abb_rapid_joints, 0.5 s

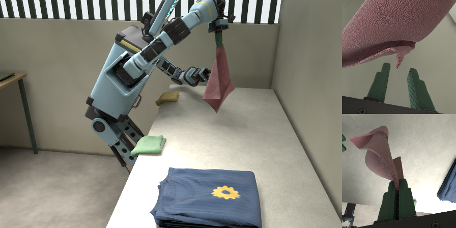R joints 160 14 -97 69 111 -116 18, 517 -129 1241, 13 -27 -95, 54 -78 30, 3. L joints 67 33 -52 120 9 -16 -89, 526 -12 1028, 57 -80 17, 61 27 -75, 28. Torso joints 385. Base. Camera 454 -1663 1540, -11 90 -41, 99 12 0
T_ROB_R: MoveAbsJ [160.4,14.1,-97.3,69.3,110.7,-115.6,17.8], vmax, fine, tool0;
T_ROB_R: g_MoveTo 3.0;
T_ROB_L: MoveAbsJ [66.9,32.6,-52.4,119.7,9.2,-15.5,-89.2], vmax, fine, tool0;
T_ROB_L: g_MoveTo 28.0;
Set_torso [384.5];
Set_base [0.0,0.0,0.0];

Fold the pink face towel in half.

T_ROB_R: MoveAbsJ [160.4,14.1,-97.3,69.2,110.7,-115.6,18.0], vmax, fine, tool0;
T_ROB_R: g_MoveTo 0.0;
Set_base [-0.1,0.0,0.0];
